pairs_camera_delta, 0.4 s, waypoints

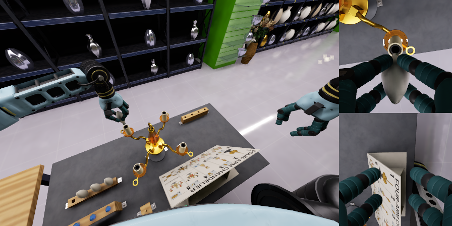R 423 43 400, 0 64 77, 44 69 -58, 33, tips 18 -25 131, 19 24 131, -19 24 131, -19 -24 131. L -229 15 531, 2 64 77, -96 22 -16, 4, tips 19 9 130, 19 -11 130, -19 -13 130, -19 12 130. Base. Head -10 50. Camera 735, 0 -64 -77

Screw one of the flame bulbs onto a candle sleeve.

R: position x=+0 y=+0 z=-1 rotation rx=+0.0 ry=+0.1 rz=-0.1 grip=+1 thumb thumb_x=+0 thumb_y=+0 thumb_z=+0 index index_x=+0 index_y=+1 index_z=+0 middle middle_x=+0 middle_y=+0 middle_z=+0 ring ring_x=+0 ring_y=+0 ring_z=+0 | L: position x=+2 y=+20 z=+15 rotation rx=+0.0 ry=+0.0 rz=-0.1 grip=-4 thumb thumb_x=-1 thumb_y=-6 thumb_z=-2 index index_x=+0 index_y=+11 index_z=-5 middle middle_x=+0 middle_y=+11 middle_z=-4 ring ring_x=+0 ring_y=-11 ring_z=-5 | base forward=+0 left=+0 turn_left=+0.0
